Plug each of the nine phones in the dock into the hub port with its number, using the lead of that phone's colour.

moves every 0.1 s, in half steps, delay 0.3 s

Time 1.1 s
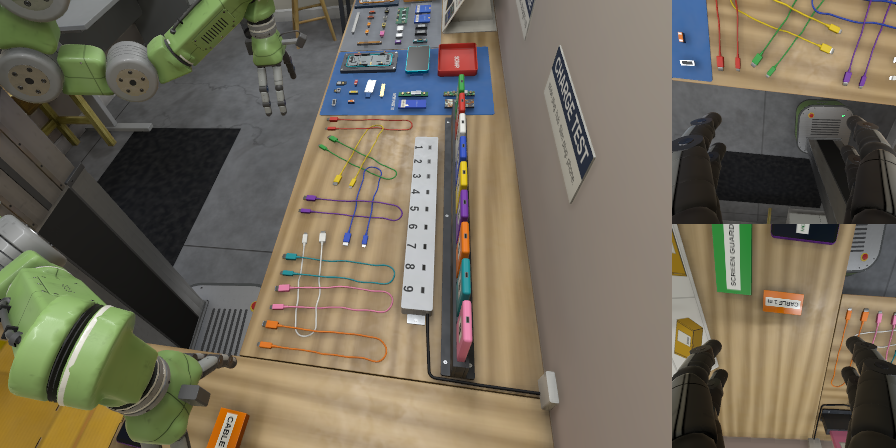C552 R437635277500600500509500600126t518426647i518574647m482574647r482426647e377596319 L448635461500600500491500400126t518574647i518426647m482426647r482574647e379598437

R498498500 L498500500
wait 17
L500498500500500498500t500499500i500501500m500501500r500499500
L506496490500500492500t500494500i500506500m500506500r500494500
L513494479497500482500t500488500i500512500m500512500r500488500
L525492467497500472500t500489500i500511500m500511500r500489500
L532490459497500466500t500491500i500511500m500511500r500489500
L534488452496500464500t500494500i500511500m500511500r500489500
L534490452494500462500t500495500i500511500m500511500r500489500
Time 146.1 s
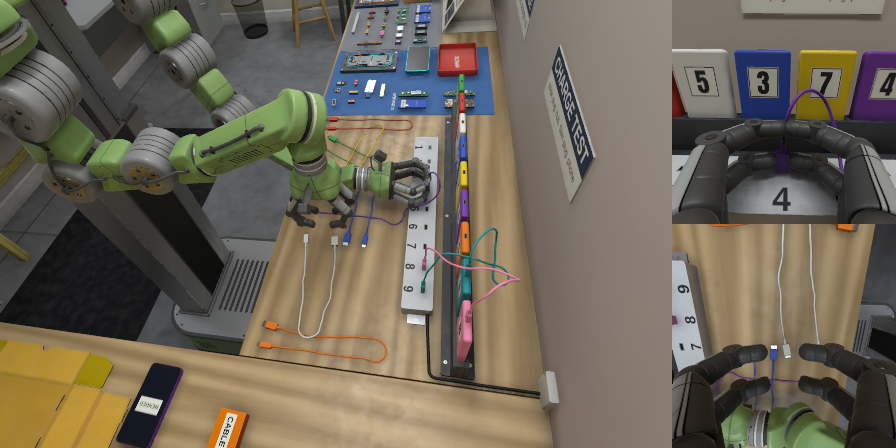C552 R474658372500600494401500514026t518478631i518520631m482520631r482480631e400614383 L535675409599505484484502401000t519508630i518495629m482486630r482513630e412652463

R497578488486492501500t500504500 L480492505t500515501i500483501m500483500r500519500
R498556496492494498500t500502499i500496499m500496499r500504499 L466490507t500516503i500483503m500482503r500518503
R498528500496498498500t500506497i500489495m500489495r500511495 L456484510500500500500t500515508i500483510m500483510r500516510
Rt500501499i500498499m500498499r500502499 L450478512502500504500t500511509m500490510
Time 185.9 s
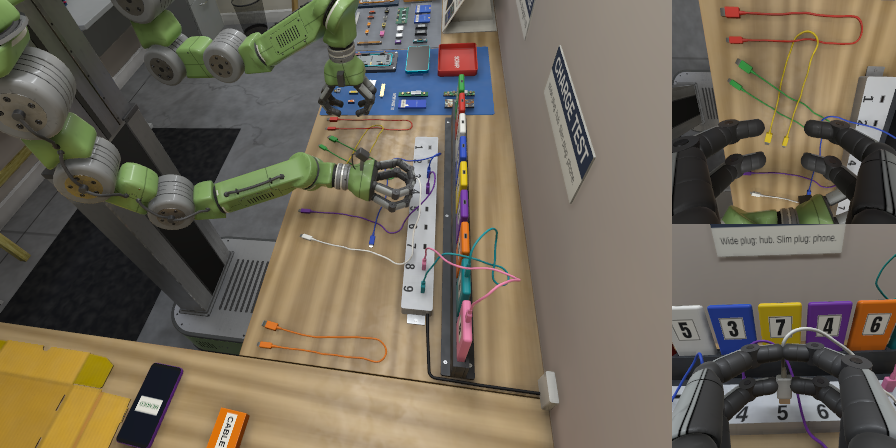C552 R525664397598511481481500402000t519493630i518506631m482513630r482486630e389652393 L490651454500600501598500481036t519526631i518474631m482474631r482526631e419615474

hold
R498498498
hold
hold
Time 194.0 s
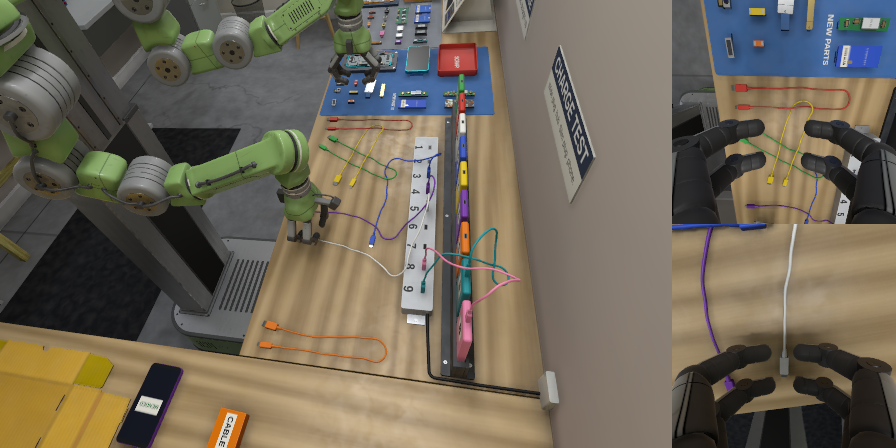C552 R462682386503600500468501405019t519481630i518516630m482517630r482483630e384633387 L495651488500600501598500481036t519526631i518474631m482474631r482526631e422613485

R502516498500502500500
R504536498500506500500e504506500 Le502502500
R502542498
R500536498500502500500t500502500i500499500m500499500r500502500
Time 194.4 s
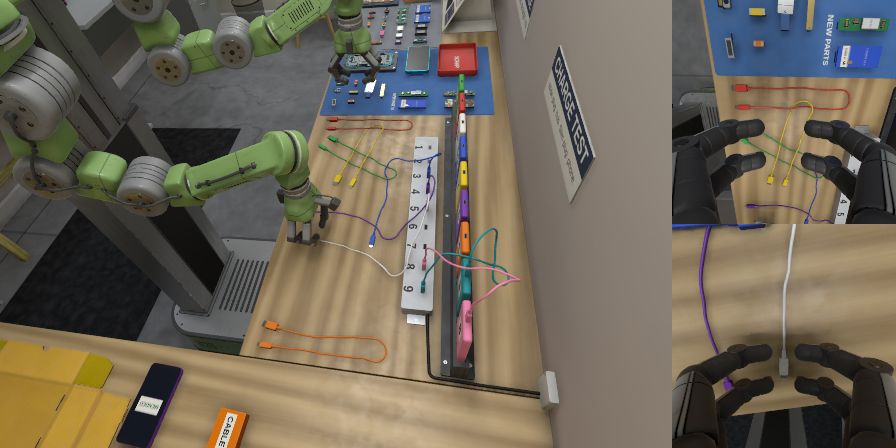C552 R462683386503600499468500405020t519482630i518518630m482518630r482482631e384633387 L495651488500600501598500481036t519526631i518474631m482474631r482526631e422613485

R498522498t500505500i500496500m500495500r500505500
R498510500r500505500
R498506500t500504500i500496500m500495500r500505500
Rt500503500i500496500m500496500r500505500
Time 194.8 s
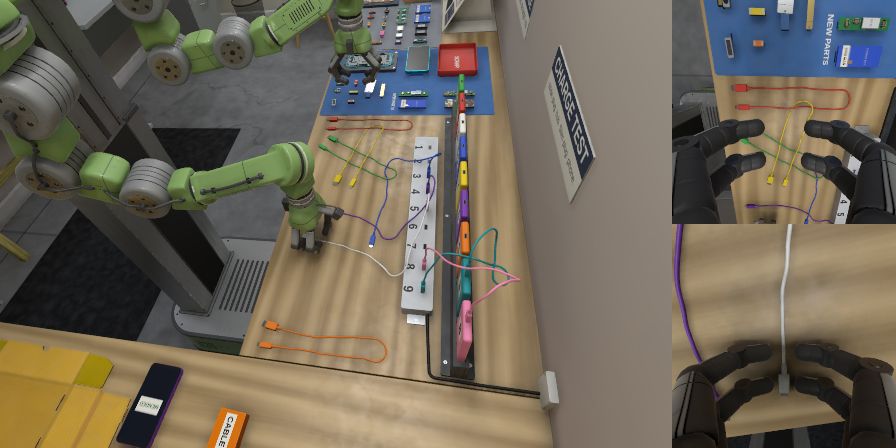C552 R463691385502600499465500406019t519482631i518518630m482518630r482482631e384635387 L495651488500600501598500481036t519526631i518474631m482474631r482526631e422613485

Rt500503500i500496501m500496501r500504501
Rt500503500i500496501m500501501r500499501
Rt500503500i500495500
Rt500504500i500495499
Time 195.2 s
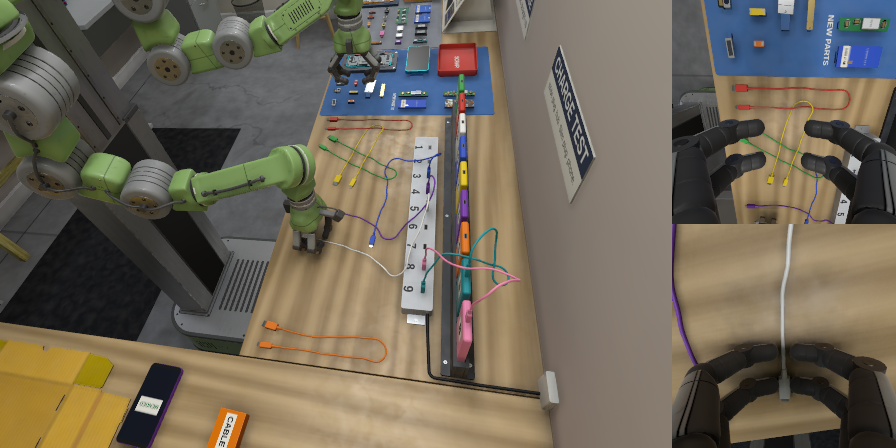C552 R463691385502600499465500406009t519488631i518513630m482513630r482487630e385636387 L495651488500600501598500481036t519526631i518474631m482474631r482526631e422613485

Rt500504500i500495500
Rt500504500i500495500
Rt500504500i500495500
Rt500502498i500495497m500496499r500504499
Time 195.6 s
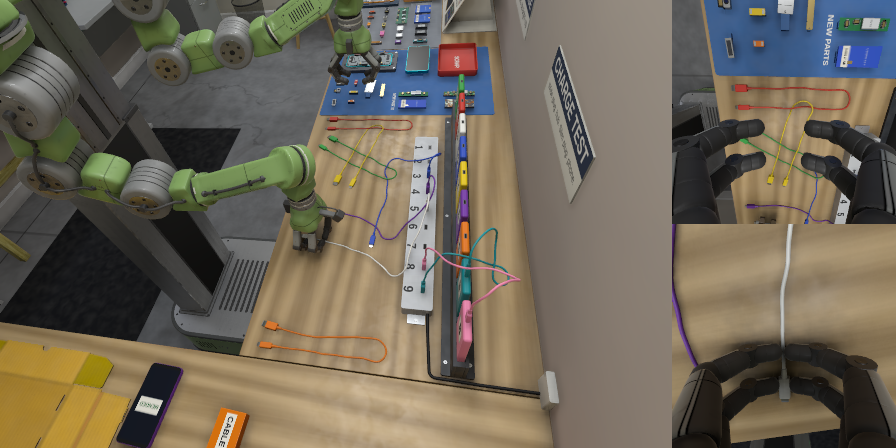C552 R463692385502600500465500406000t519492631i518508630m482513630r482487630e385636387 L495651488500600501598500481036t519526631i518474631m482474631r482526631e422613485

Rt500511491i500482486m500482489r500518489
Rt500519483i500471474m500472478r500528478
Rt499522481i500468470m500469474r500531474
hold
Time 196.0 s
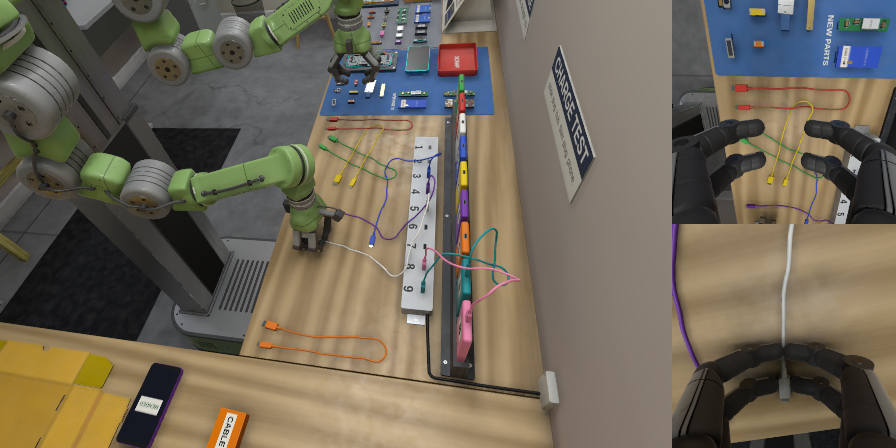C552 R463691385503600499465500406000t519493632i518507632m482513630r482487631e385636387 L495651488500600501598500481036t519526631i518474631m482474631r482526631e422613485

R496502498t500521482
R496484498
R498460500500500498500
R514434509498500490500
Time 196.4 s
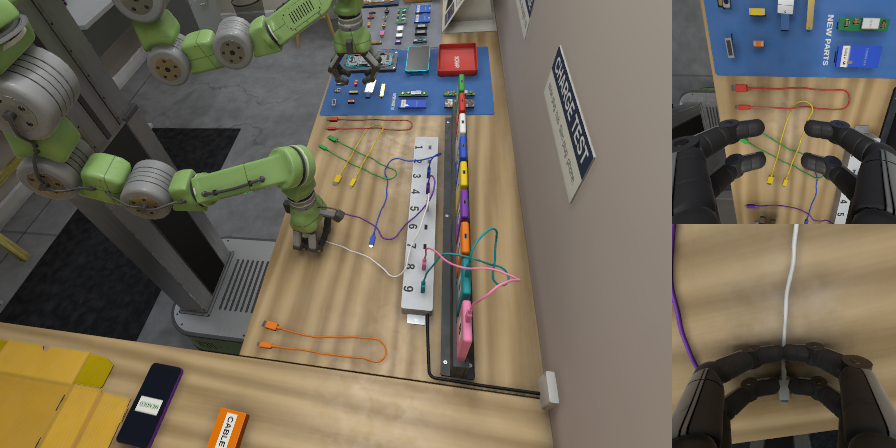C552 R463692385503600500465500406000t518494630i518506630m482511629r482488629e385636387 L495651488500600501598500481036t519526631i518474631m482474631r482526631e422613485

R531422521495498482500
R547426530493496474500
R560440535491494468500
R566448539488494464500
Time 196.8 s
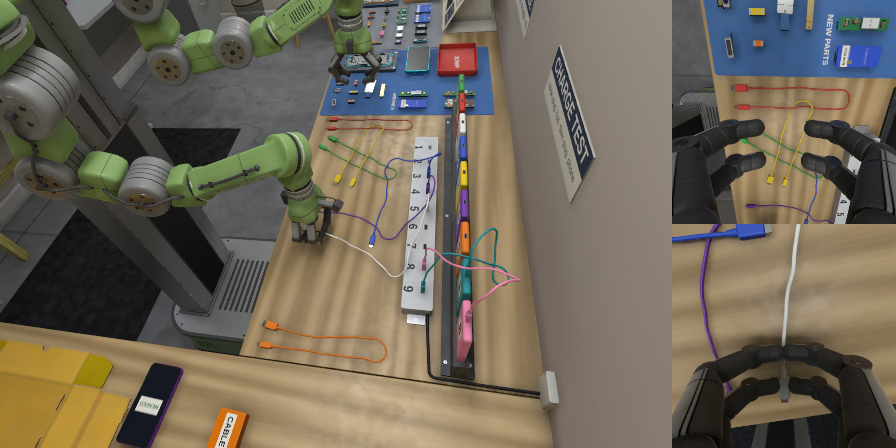C552 R465682386507600498465501406000t518494630i518506630m482511629r482488630e384634387 L495651488500600501598500481036t519526631i518474631m482474631r482526631e422613485

R566450539488494464500
R564452539490494464500
R566452539490494462500
R566452539490494462500
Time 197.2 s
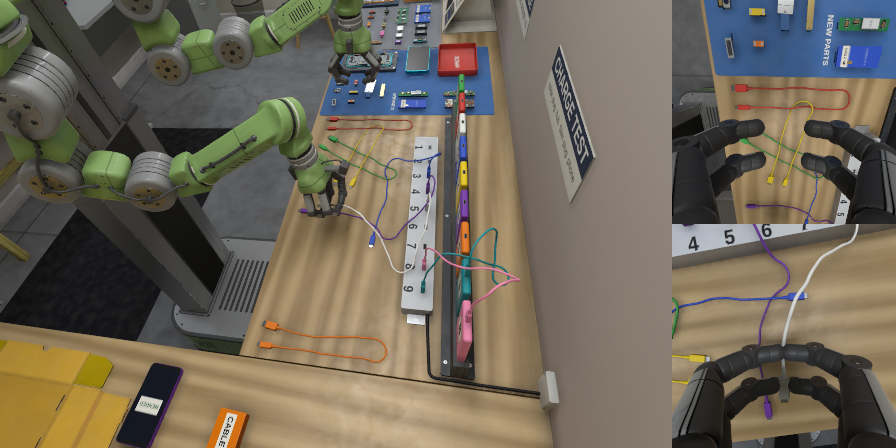C552 R479670394530595492469502405000t518494630i518506630m482511629r482488630e387633390 L495651488500600501598500481036t519526631i518474631m482474631r482526631e422613485

R566452539490494462500
R564452539490494462500
R566452537490494462500t500521481
R568452537490494462500
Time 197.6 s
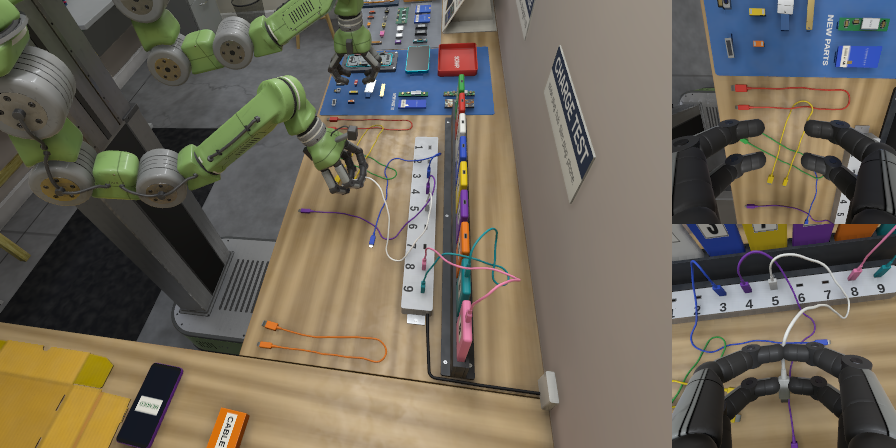C552 R494659402553584487474502404000t518494630i518506630m482511629r482488630e390634393 L495651488500600501598500481036t519526631i518474631m482474631r482526631e422613485

R568450539490494462500
R570448541490496462500
R572448541490496462500
R574448543490496462500
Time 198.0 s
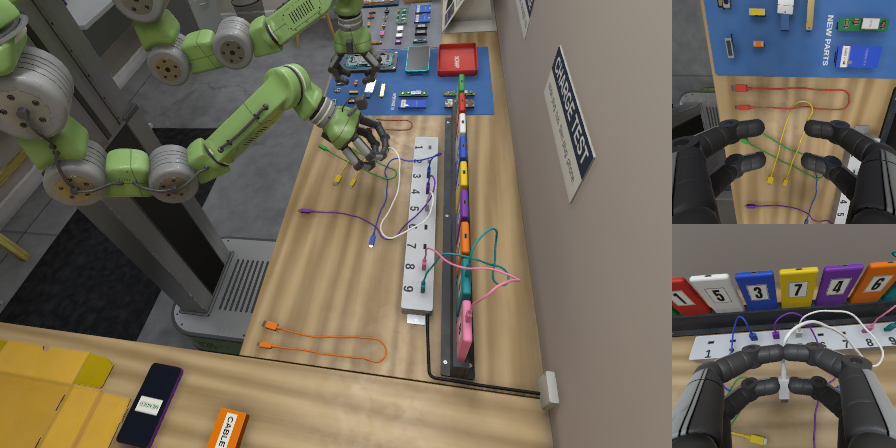C552 R509649411574566485478502402000t518494630i518506631m482511629r482488630e394636397 L495651488500600501598500481036t519526631i518474631m482474631r482526631e422613485

R576446543492498462500
R578446543492498462500
R576448541492500462500
R578458539492500462500
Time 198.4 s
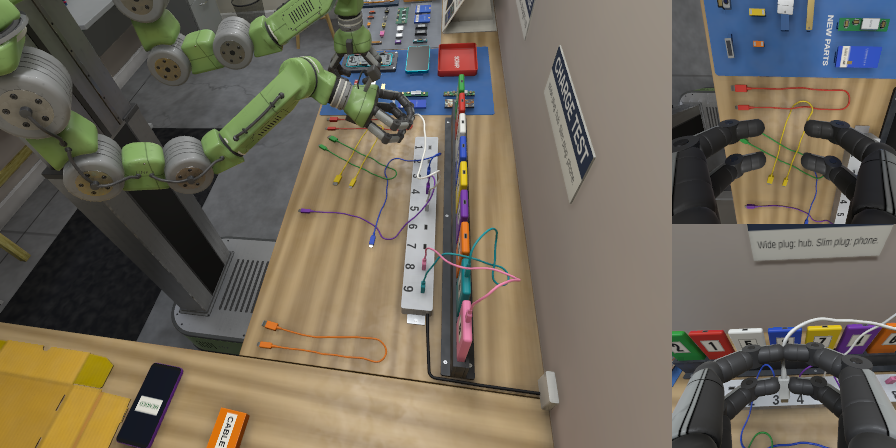C552 R523638419587546483481501402000t518494630i518506631m482511629r482488630e401635402 L495651488500600501598500481036t519526631i518474631m482474631r482526631e422613485

R582472534492500462500
R577510525493500466500
R567548513495498470500
R546564502495498480500
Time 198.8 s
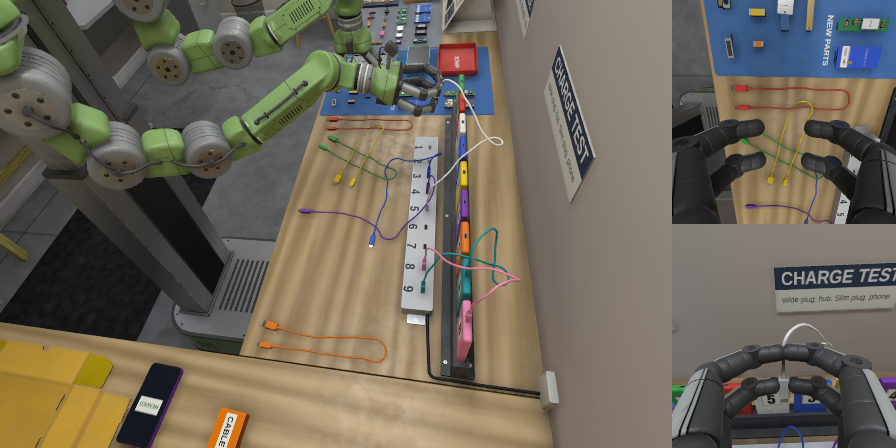C552 R543626430597517481480501402000t518494630i518506631m482511629r482488630e411632409 L495651488500600501598500481036t519526631i518474631m482474631r482526631e422613485

R528554495497498488500
R512532491
hold
hold
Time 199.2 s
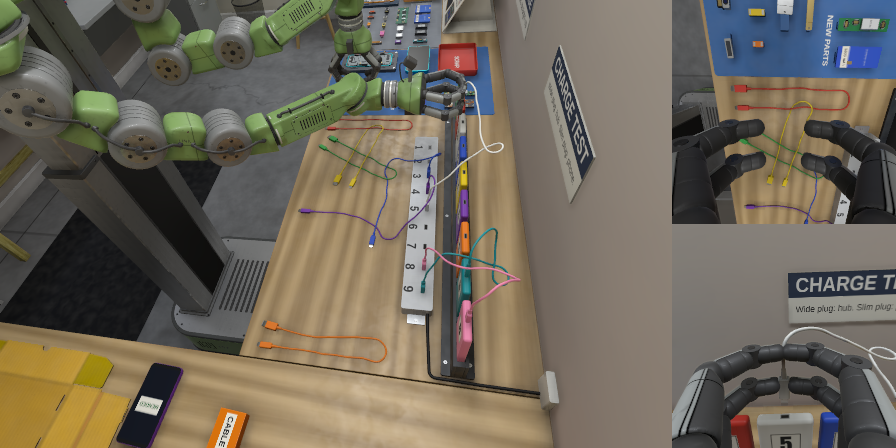C552 R555633433598500481481501402000t518494630i518506631m482511629r482488630e422629413 L495651488500600501598500481036t519526631i518474631m482474631r482526631e422613485

R496498498
hold
hold
hold
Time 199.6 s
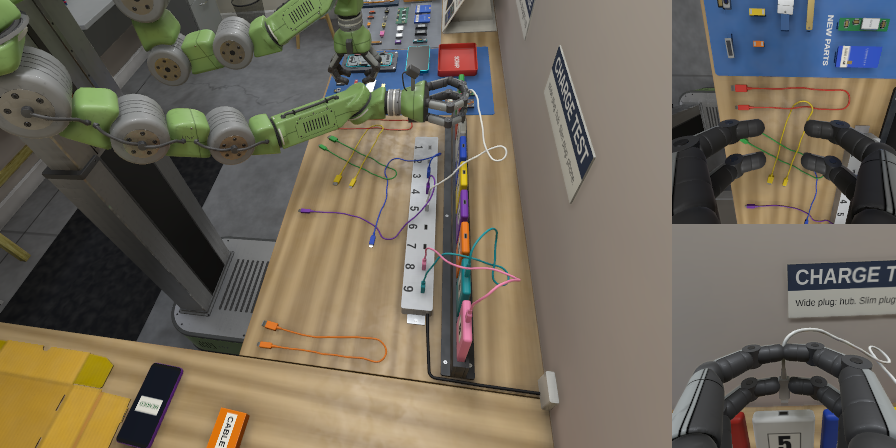C552 R557637432598497481481501402000t518494630i518506631m482511629r482488630e425628413 L495651488500600501598500481036t519526631i518474631m482474631r482526631e421613485

hold
R494500500
R490506500498500498500
R490508502
R492506500e498510500
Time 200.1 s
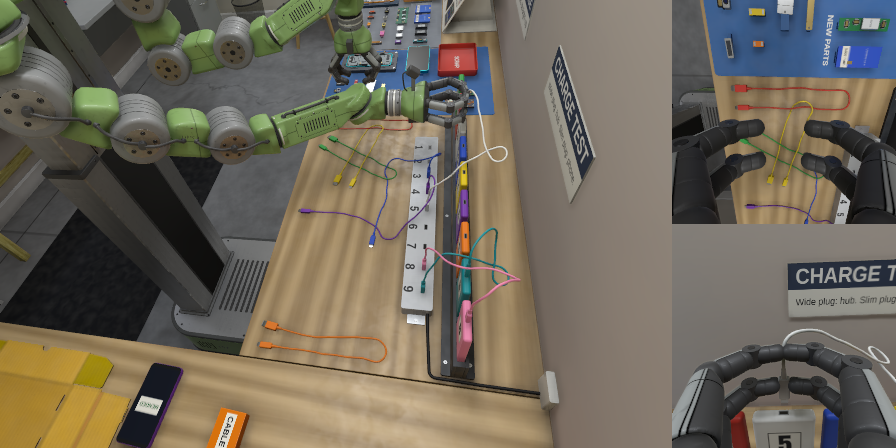C552 R557638432598497481481501402000t518494630i518506631m482511629r482488630e425627414 L495651488500600501598500481036t519526631i518474631m482474631r482526631e422613485

R496506500
R498508498
R502502498
R502504496
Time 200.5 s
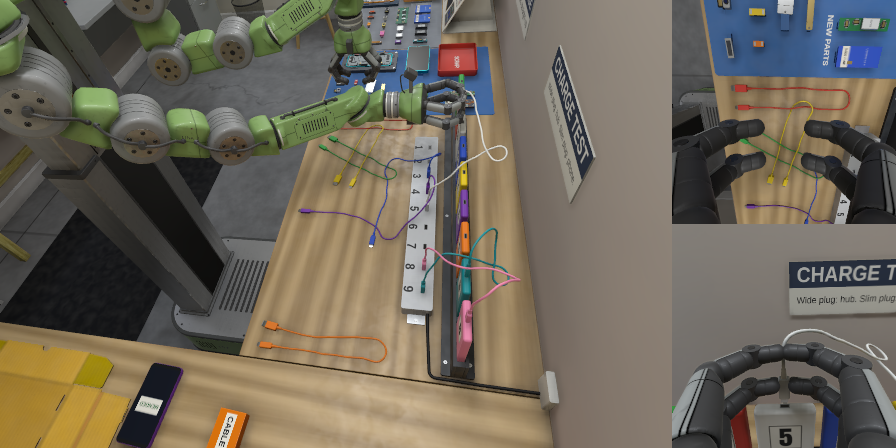C552 R556639433598496481481500402000t518494630i518506631m482511629r482488630e424629414 L495651488500600501598500481036t519526631i518474631m482474631r482526631e422613485

R500502496
R498504496
R498508498
R496512498
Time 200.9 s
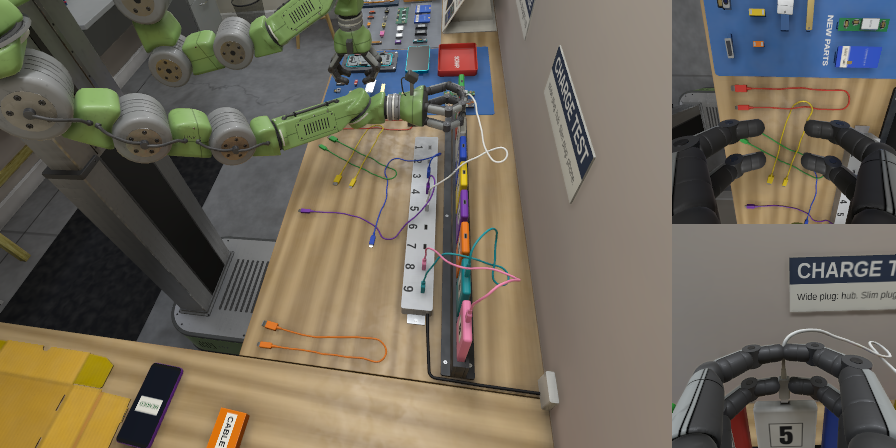C552 R556641433598496481481500402000t518494630i518506631m482511629r482488630e425628414 L495651488500600501598500481036t519526631i518474631m482474631r482526631e422613485

R496518498
R496522498
R496526498
R494530498r500532473
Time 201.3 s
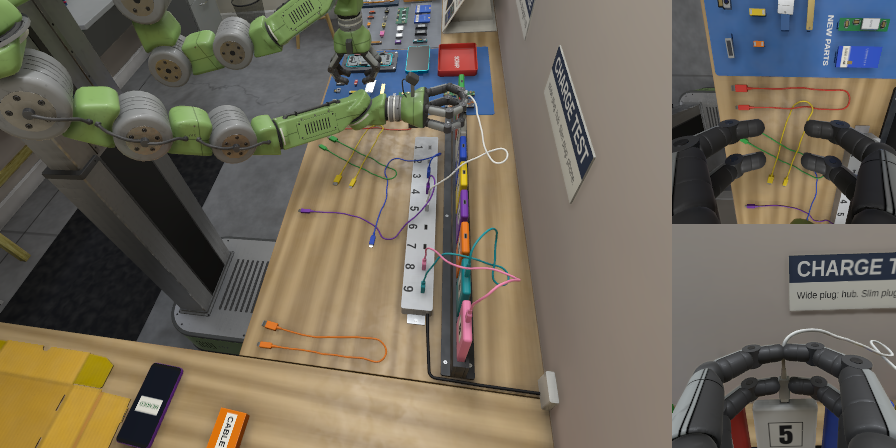C552 R557641433598496481481500402000t518494630i518506631m482511629r482488630e426627414 L495651488500600501598500481036t519526631i518474631m482474631r482526631e422613485

R496528498
Rr500530475
Rt500522481i500468469
hold
